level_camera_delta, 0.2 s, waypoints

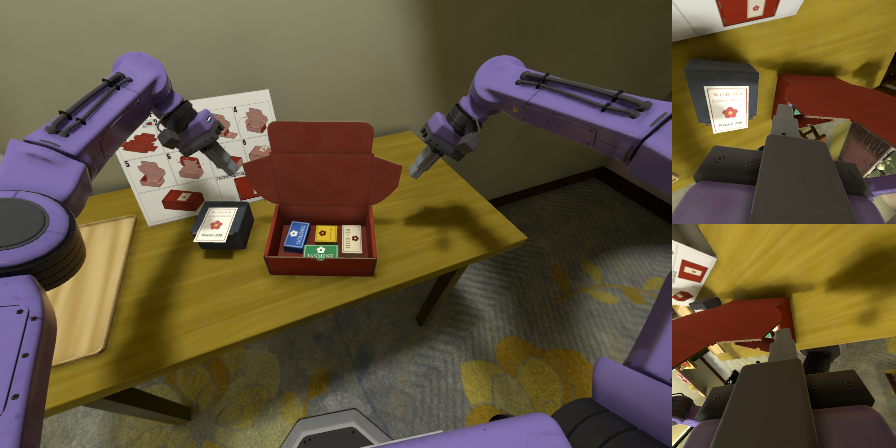R 182 370 491, -47 88 1, 88 47 -2, 0. L -243 369 501, 47 88 -1, 88 -47 -1, 0. Base. Camera 569, 0 75 66, 100 0 0

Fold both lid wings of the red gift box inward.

R491500507500500500501 L510500505500500500501 B500500500
